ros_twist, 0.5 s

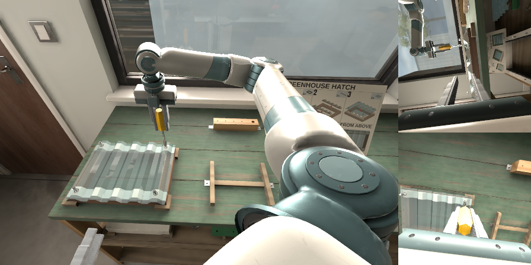R 575 -325 173, 0 0 -100, -74 -67 0, 28. L 440 29 68, 67 -74 1, 0 0 -100, 40. Base. Head -45 44. Camera 111 -59 643, 51 -51 -70, -71 -71 0

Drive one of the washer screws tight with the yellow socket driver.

right_twist: {linear: {x: 0.001, y: 0.000, z: -0.001}, angular: {x: 0.00, y: 0.01, z: -1.63}}
right_gripper: {position: 0.000}
left_twist: {linear: {x: 0.000, y: 0.000, z: 0.000}, angular: {x: 0.00, y: 0.00, z: 0.00}}
left_gripper: {position: 0.040}
cmd_vel: {linear: {x: 0.000, y: 0.000}, angular: {z: 0.000}}
head: {pan: 0.00, tilt: 0.00}
